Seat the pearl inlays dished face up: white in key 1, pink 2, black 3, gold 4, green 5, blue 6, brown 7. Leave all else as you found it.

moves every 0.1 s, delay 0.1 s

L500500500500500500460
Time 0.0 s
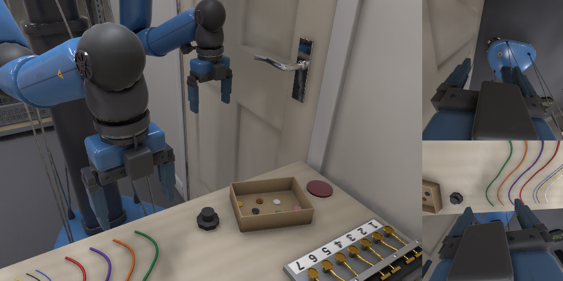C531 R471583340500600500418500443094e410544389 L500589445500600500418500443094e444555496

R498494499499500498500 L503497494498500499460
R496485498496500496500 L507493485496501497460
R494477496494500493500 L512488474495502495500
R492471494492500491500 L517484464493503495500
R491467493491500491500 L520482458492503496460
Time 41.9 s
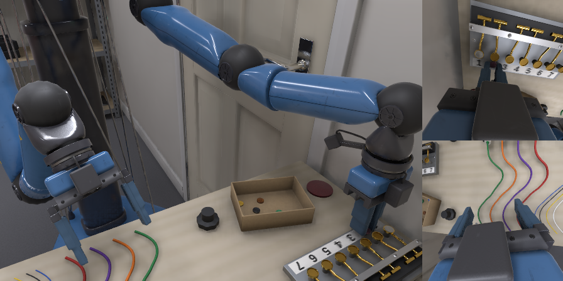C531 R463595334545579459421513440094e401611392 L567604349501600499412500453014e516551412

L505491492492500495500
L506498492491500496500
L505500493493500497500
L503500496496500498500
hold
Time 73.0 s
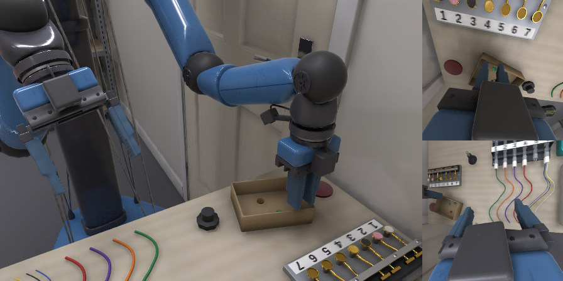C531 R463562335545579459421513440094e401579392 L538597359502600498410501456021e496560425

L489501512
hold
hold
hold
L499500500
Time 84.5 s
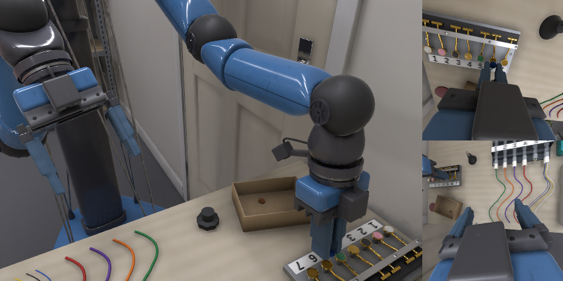C531 R463562334545579459421513440094e401579392 L543598331507599487411500454014e500536409

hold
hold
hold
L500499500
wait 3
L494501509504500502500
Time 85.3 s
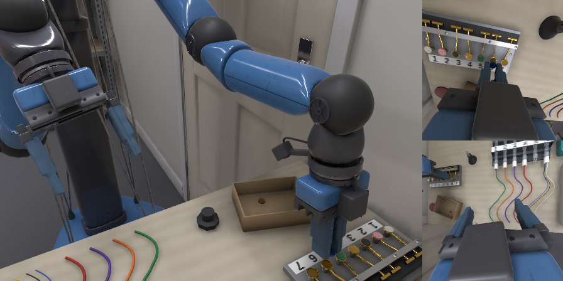C531 R463562335545579459421513440094e401579392 L543598331507599486411500454014e500537409

L487503518508500504500
L483508526512500506500
L482513528513500507500
L487521520509500505500
L494527509504500503500
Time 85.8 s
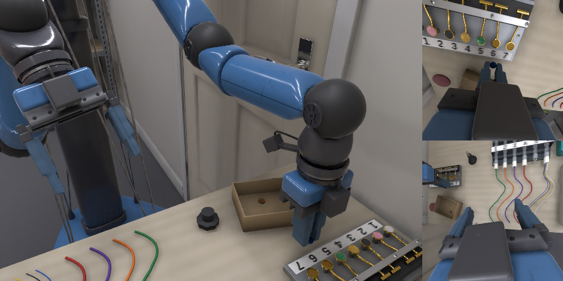C531 R463562335545579459421513440094e401579392 L537601341499600502411500454014e499540410

L498521503
L499511501
L500504500
L500501500
hold
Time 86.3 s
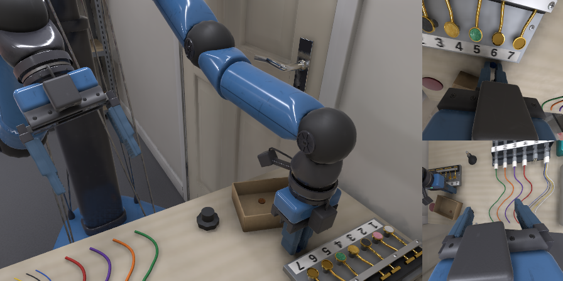C531 R463562335545579459421513440094e401579392 L535610344497600506411500454014e499539410

hold
L500501500500500500504
hold
hold
hold
L500500500
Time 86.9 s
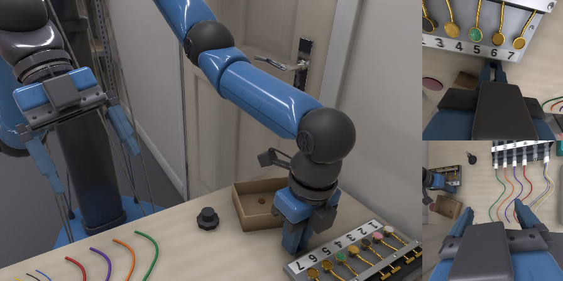C531 R463562335545579459421513440094e401579392 L535610344497600506411500454018e499539410

hold
hold
hold
L500500500500500500493
hold
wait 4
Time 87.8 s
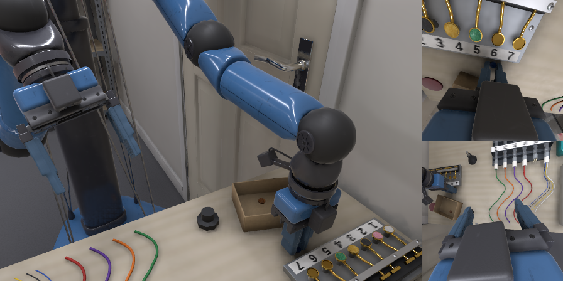C531 R463562335545579459421513440094e401579392 L535610344497600506411500454014e499539410

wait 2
L500497500
L500492500
L500484500
L500478499
L504477493497500498500
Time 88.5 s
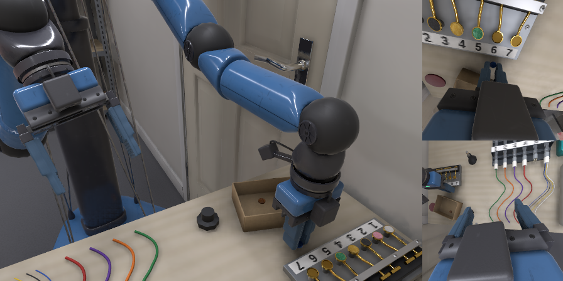C531 R463562334545579459421513440094e401579392 L535605344497600505411500454014e499540410

L510478485494500496500
L514487479492500495500
L516496477491500495500
L513500481492500496500
L509500486494500497500
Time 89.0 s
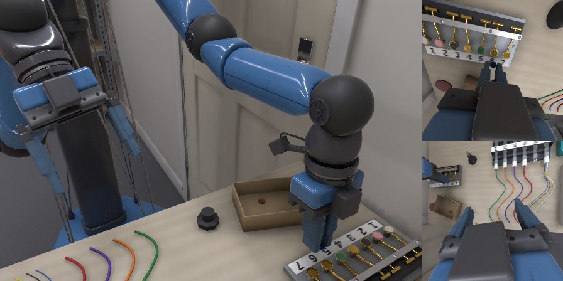C531 R463562334545579459421513440094e401579392 L541598334504600493411500454014e500535408

L505500493496500498500
hold
hold
hold
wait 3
L500505499
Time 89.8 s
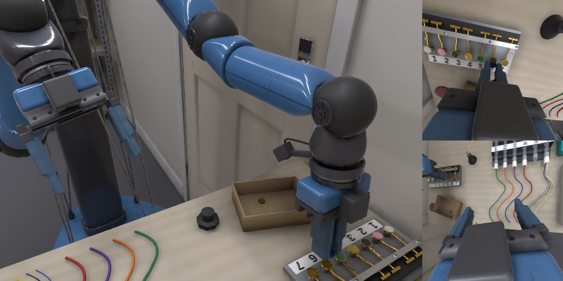C531 R463562334545579459421513440094e401579392 L543598331506599488411500454014e501534408

L500510499
L500510500
L500508501
L500505500
L500504500
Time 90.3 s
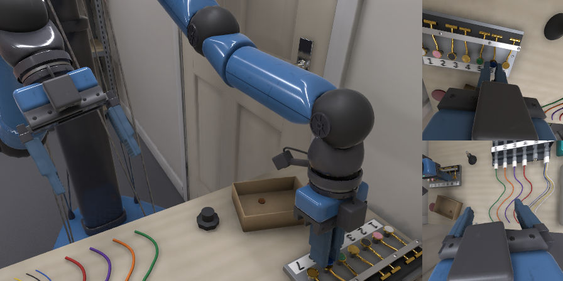C531 R463562334545579459421513440094e401579392 L543602331506599488411500454014e501532407

L499502501
hold
L499501502
hold
hold
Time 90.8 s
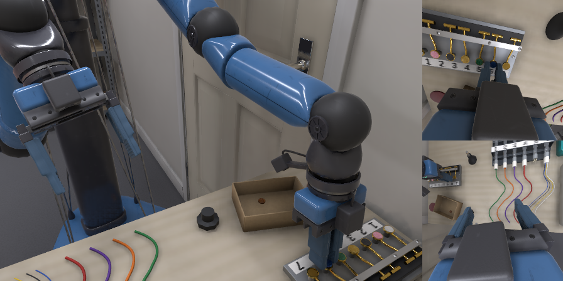C531 R463562334545579459421513440094e401579392 L543603331506599488411500454014e501533408

L499500502501500500510
L499500502501500500507
hold
hold
hold
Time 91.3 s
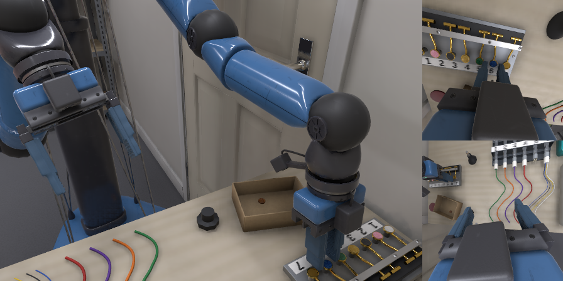C531 R463562335545579459421513440094e401579392 L543604332506599488411500454024e501534408

L500500500
L500500500
hold
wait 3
L500495500
L499490501
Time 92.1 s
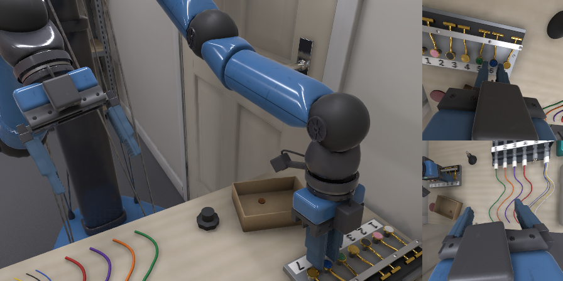C531 R463562335545579459421513440094e401579392 L543604332506599489411500454021e501534408

L496484508501502501500
L492481517502504501500
L487487530503507501500
L481496541504509502500
L478501546505511502500
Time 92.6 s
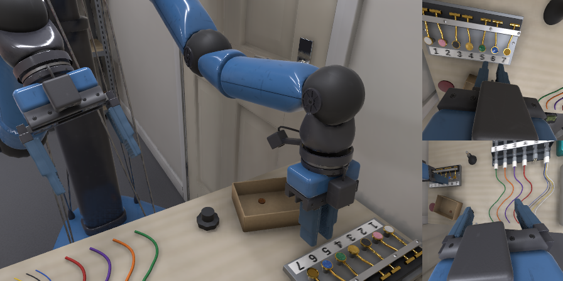C531 R463562334545579459421513440094e401579392 L540596339505599491409501459021e498546414

L478502548506512502500
L479503547502511499500
L479502544496510495500
L482501538494509494500
L486501530495507495500
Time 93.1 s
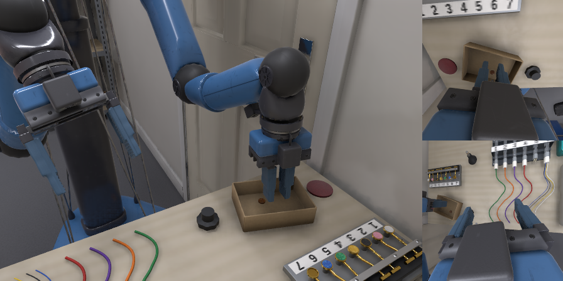C531 R463562334545579459421513440094e401579392 L529597364505600492402503478021e488569433

L492501518497504497500
L497501507
hold
hold
hold
